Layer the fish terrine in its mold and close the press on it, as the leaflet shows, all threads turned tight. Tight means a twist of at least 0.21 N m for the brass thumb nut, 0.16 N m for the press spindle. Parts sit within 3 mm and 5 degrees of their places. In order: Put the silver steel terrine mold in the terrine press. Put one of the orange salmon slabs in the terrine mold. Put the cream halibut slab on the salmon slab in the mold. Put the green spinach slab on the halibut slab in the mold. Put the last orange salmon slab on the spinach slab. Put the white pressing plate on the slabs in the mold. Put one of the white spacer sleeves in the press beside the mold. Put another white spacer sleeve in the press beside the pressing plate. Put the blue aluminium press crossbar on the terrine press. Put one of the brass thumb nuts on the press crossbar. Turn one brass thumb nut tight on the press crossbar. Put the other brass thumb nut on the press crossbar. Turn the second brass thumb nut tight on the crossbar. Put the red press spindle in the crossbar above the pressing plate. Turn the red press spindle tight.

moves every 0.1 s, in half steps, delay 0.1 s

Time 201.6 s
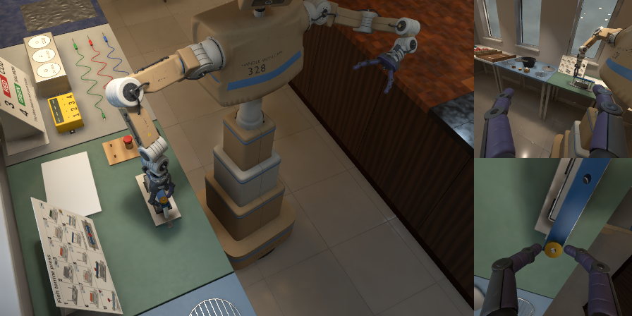C551 R443846476500600500558500581036t500473646i500526646e423728497 L639770568431514429427481566126t500575646i500426647e648767657

R500498503500376500500
R500496503500374497500e526484482
R499496502500376497500
R499496502500376500500
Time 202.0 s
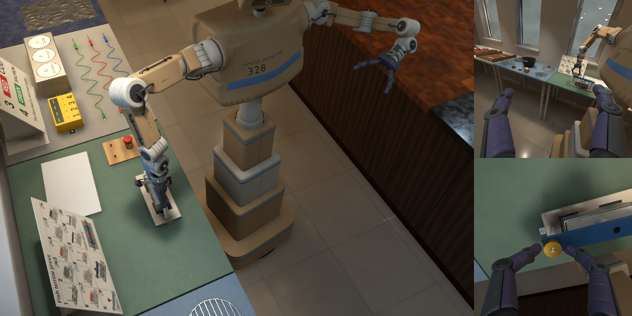C551 R443846476500600501474499597036t500473646i500526646e427724493 L639770568431514429427481566126t500575646i500426647e648767657

R499498502500376500500
R499498502498376499500e533488480
R499498502498374499500
R497496503498374499500
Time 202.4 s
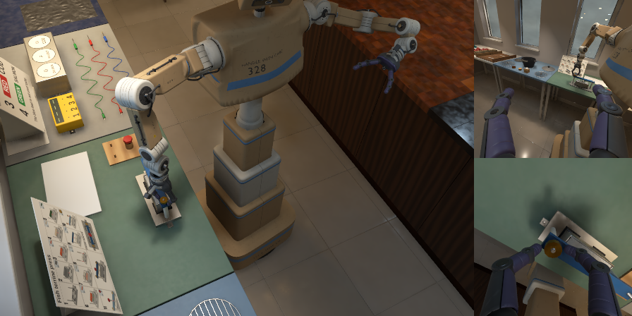C551 R443846476500600500409500541036t500473646i500526646e433722490 L639770568431514429427481566126t500575646i500426647e648767657

R497496503500376500500
R499498502500374500500
R499498502500382500500e537496482
R499498502500424500500
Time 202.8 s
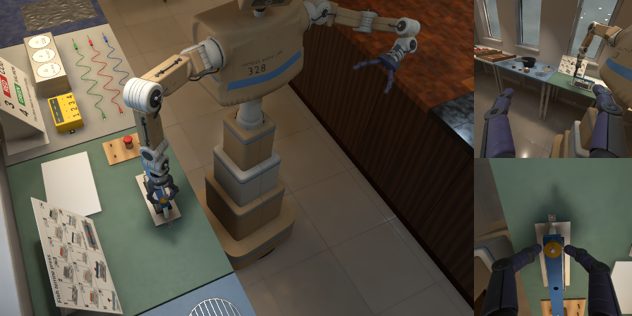C551 R443846476500600500410500455036t500473646i500526646e440720486 L639770568431514429427481566126t500575646i500426647e648767657

R499496502501470498500
hold
R499498502
Rt500504500i500496500
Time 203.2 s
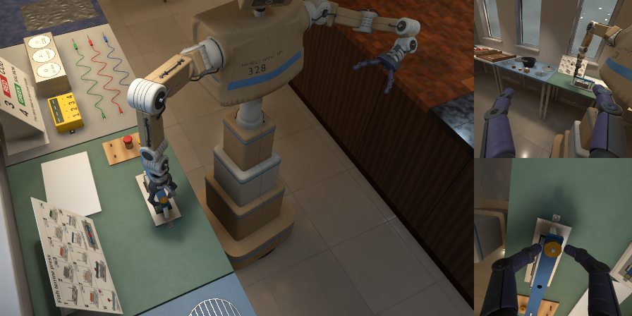C551 R443846476500600501423501436036t500473646i500526646e443719485 L639770568431514429427481566126t500575646i500426647e648767657

hold
Rt500504500i500496500
Rt500504500i500496500
Rt500501500i500496500
Rt500503499i500495499
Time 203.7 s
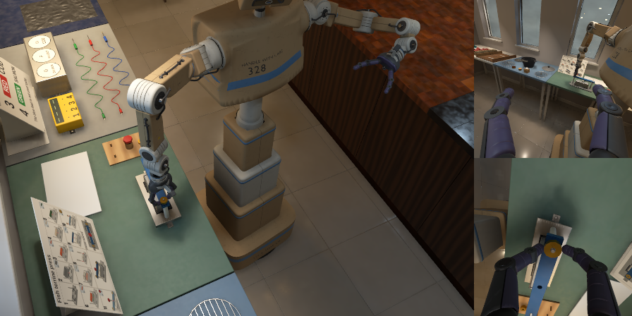C551 R443846476500600501423501436027t500478646i500522646e443720485 L639770568431514429427481566126t500575646i500426647e648767657

Rt500512496i500482494
Rt500521492i500471487
Rt500523490i500468484
Rt500524489i500467483
Rt500523490
hold
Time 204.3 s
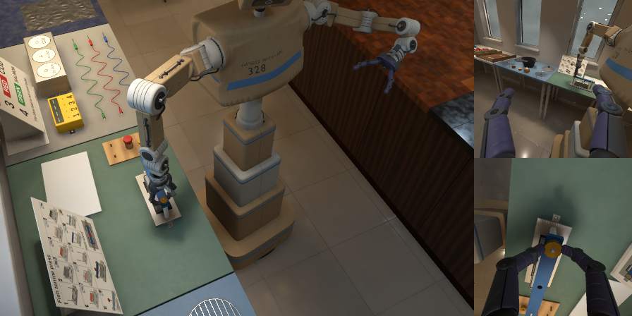C551 R443846476500600501423501436023t500480645i500519646e443720485 L639770568431514429427481566126t500575646i500426647e648767657

R499496502500508500500
R499496502500548500500
R499496502499594502500
R497496503499620502500e467502517
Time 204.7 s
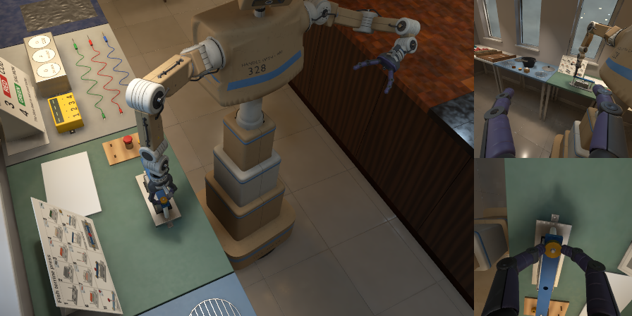C551 R443846476500600501411501454022t500480645i500519646e442720485 L639770568431514429427481566126t500575646i500426647e648767657

R497496503500626500500
R497498503500626500500
R499498502500626500500e470510516
R499496502500624500500
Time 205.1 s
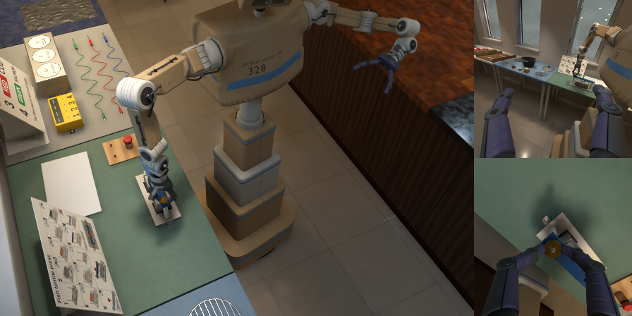C551 R443846476500600500408500540022t500480645i500519646e434721489 L639770568431514429427481566126t500575646i500426647e648767657

R500496503500624500500
R500498503500624500500
R500496503500626500500e481512513
R499496502500626500500
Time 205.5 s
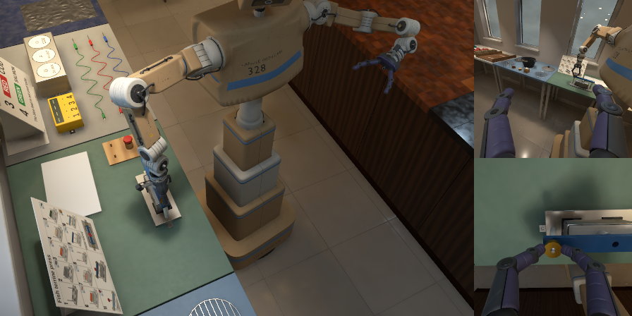C551 R443846476501600500473500596022t500481645i500519646e428724493 L639770568431514429427481566126t500575646i500426647e648767657

R499496502502624501500
R499496502502624501500
R499498502500624500500
R499496502500626500500
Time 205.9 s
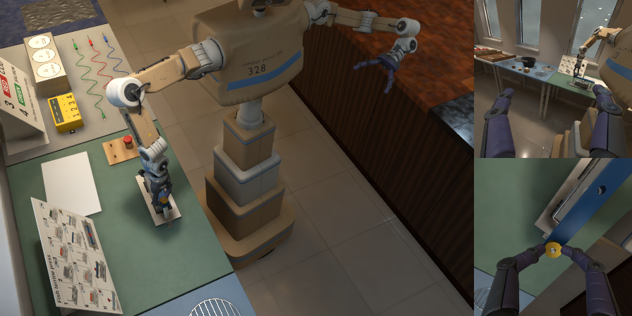C551 R443846476500600500547500588022t500481645i500519646e424727496 L639770568431514429427481566126t500575646i500426647e648767657

R499496502500628500500
R499498502500624500500e492512506
R499498502500626500500
R499496502500628500500
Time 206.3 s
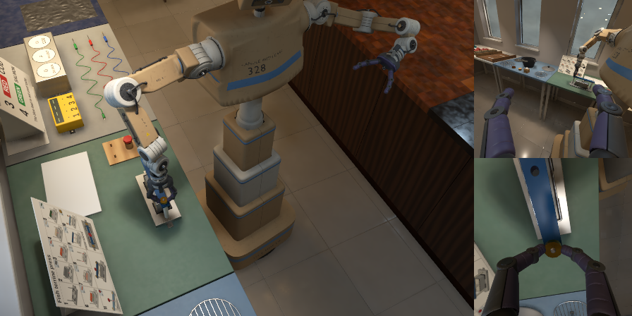C551 R443846476500600500600500509022t500481645i500519646e421729498 L639770568431514429427481566126t500575646i500426647e648767657

R499496502500628500500
R499498502500624500500
R499498502500624500500
R499496502500626500500
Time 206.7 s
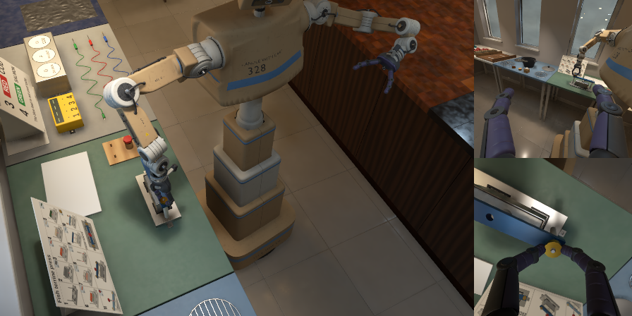C551 R443846476500600500569500428022t500481645i500519646e419731500 L639770568431514429427481566126t500575646i500426647e648767657

R499496502500624500500
R499498502500624500500
R499498502500618500500
R499496502500576500500
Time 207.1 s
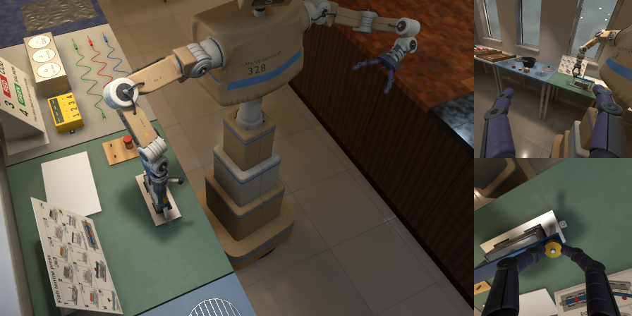C551 R443846476500600500489500401022t500481645i500519646e418733500 L639770568431514429427481566126t500575646i500426647e648767657

R499496502500532500500
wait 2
Rt500517493i500475489
Rt500506498i500491497
Rt500499500i500501500
Rt500497500i500503500
Rt500496500i500504500
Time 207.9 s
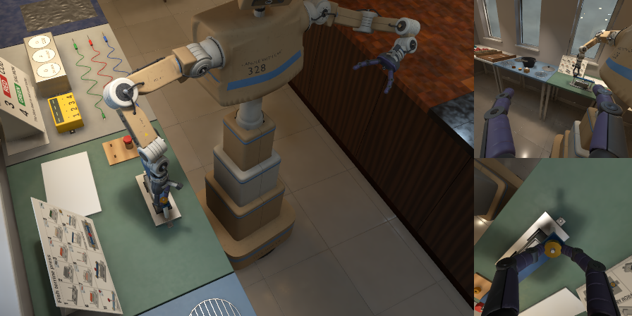C551 R443846476500600500466500406026t500478646i500521646e418733501 L639770568431514429427481566126t500575646i500426647e648767657

hold
Ri500503500
Rt500499500
Rt500499500i500502500
hold
R497498503498492499500t500499500
R497498503498452499500
R500498503500406500500
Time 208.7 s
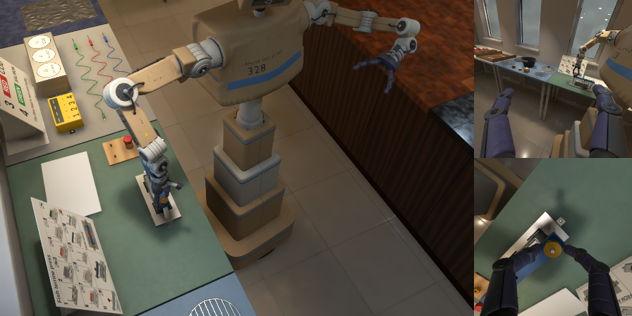C551 R443846476500600500467500405035t500474646i500526646e418733501 L639770568431514429427481566126t500575646i500426647e648767657

R502498501500380500500e505498494
R499498502500374500500
R499498502500374500500
R500498503500374500500
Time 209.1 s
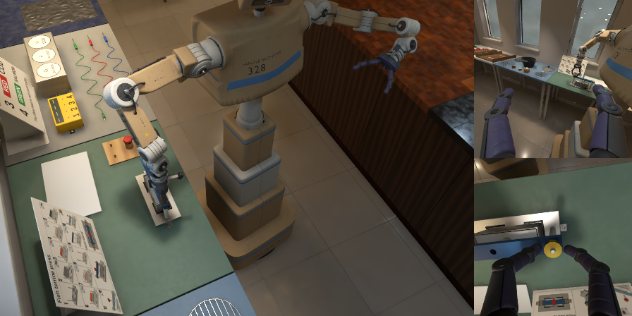C551 R443846476500600500540500408035t500474646i500526646e419732500 L639770568431514429427481566126t500575646i500426647e648766657

R500496503500374500500
R497496503498376499500
R497498503498374499500e509488492
R499498502500374500500
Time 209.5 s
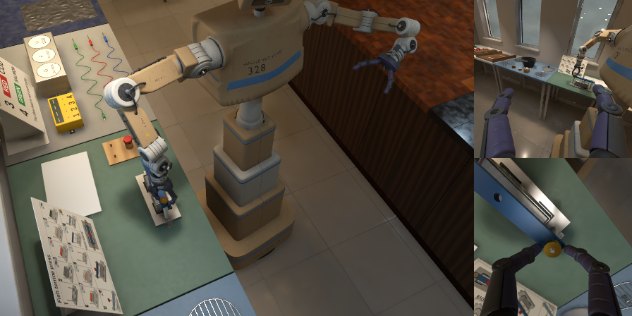C551 R443846476500600500596500473035t500474646i500526646e420731499 L639770568431514429427481566126t500575646i500426647e648766657

R500496503500376500500
R499496502500374500500
R499498502500374500500e513488488
R499498502500376500500
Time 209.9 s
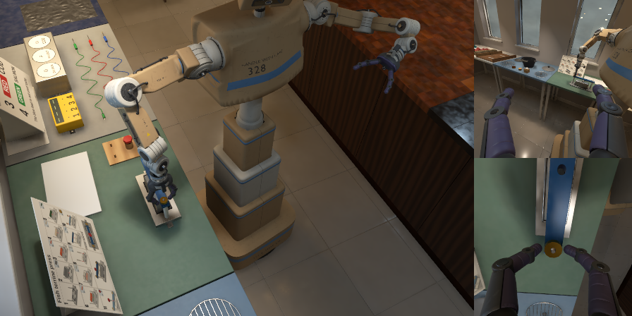C551 R443846476500600500581500558035t500474646i500526646e422729497 L639770568431514429427481566126t500575646i500426647e648767657

R499496502500376500500
R500498503498376499500e520484486
R499496504498376499500
R499496504500374500500
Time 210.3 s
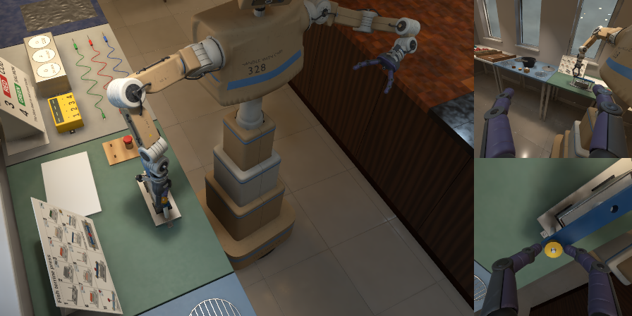C551 R443846476500600500507500600035t500474646i500526646e425726494 L639770568431514429427481566126t500575646i500426647e648766657

R499496502500376500500
R499498502498376499500e530488481
R497498503498374499500
R499498502500378500500
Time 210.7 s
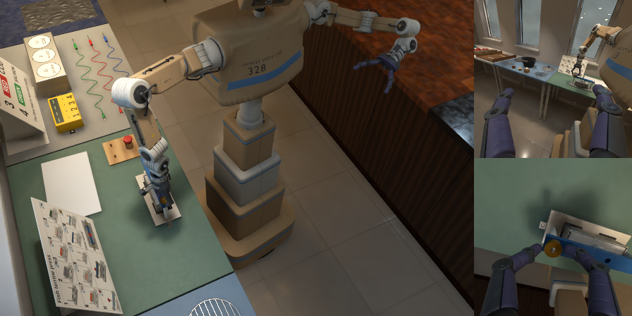C551 R443846476500600500434500576035t500474646i500526646e431723491 L639770568431514429427481566126t500575646i500426647e648767657

R499498502500376500500
R499498502500374500500e539490479
R499496504498374499500
R499496502498384499500
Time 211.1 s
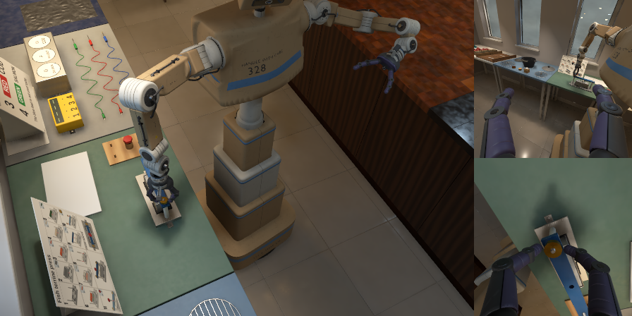C551 R443846476500600500401500486035t500474646i500526646e438721487 L639770568431514429427481566126t500575646i500426647e648767657

R499498502500426500500
R499498502500470500500
hold
hold
